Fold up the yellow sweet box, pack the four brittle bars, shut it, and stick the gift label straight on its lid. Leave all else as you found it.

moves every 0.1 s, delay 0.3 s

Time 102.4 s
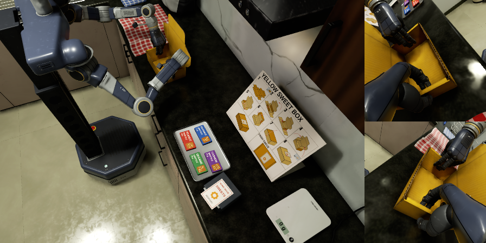C558 R481754494502600497461503592023t515528624i524566626m506566626r490540566l479539559e451723414 L457753542494599510447488584016t514469624i524439624m506437625r490457556l478458551e377717580

Lt501487496i499506499m500503499r500500501l500501501
Lt503476491i498512496m500509497l500501502
L498503501500500500500t504466485i497518493m499514494l501500501
Rr500499502 L498502501497500498500r500500499
L498501502495500497500i496518493m499515494l500499499
L497501502494501496500t505467485
L497500502493501496500m499515493
L497499502492500496500e489507500
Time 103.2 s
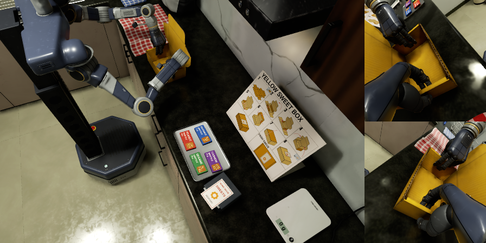C558 R481754494502600497461503592023t515528624i524566626m506566626r490540565l479539559e451723414 L457753542496600506447492584014t514467624i525439625m506437625r490457557l479459552e376718580

L498499502492500495500i496520492
Rr500500502 L498498502492500495500
L498498501492500495500t505472487
L498498501492500495500
Rr500501502 L499498501493500495500t505474488i498518493m500512495
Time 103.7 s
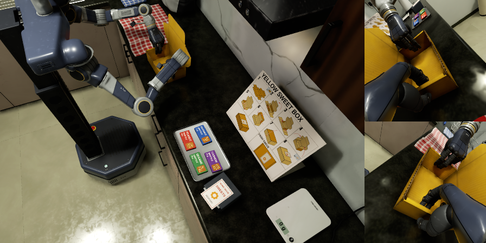C558 R481754494502600497461504592023t515528624i524566626m506566626r490540565l479539559e451723414 L456753543504600493447509584009t514463623i523440625m505438624r490457556l478458551e370722580

L499499502493500496500
L498499501494500497500
L498499501496500498500t504475488i498519491m500514493
Rr499501502
L499500500499500499500
